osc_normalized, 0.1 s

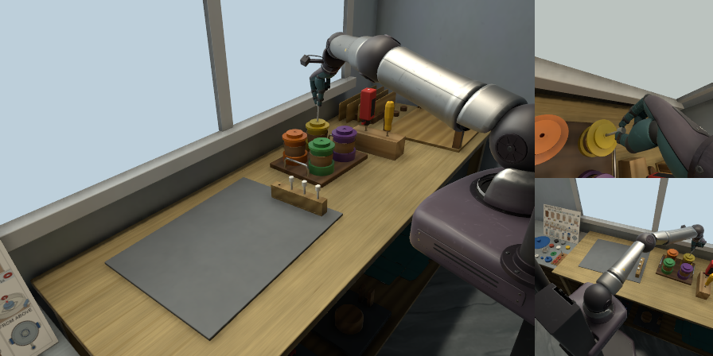R 831 -170 199, 0 0 -100, 98 -22 0, 2, tips 15 34 124, 16 57 126, 7 45 65, -10 42 58, -21 41 53. Base. Camera -215 655 645, 76 -43 -49, -52 -85 -5

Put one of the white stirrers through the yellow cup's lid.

[0.001, 0.003, -0.079, 0.000, 0.000, 0.000, 1.00, 0.000, 0.000, 0.000, 0.000, 0.000, 0.000, 0.000, 0.000, 0.000, 0.000, 0.000, 0.000, 0.000, 0.000, 0.000, 0.000, 0.000, 0.000]
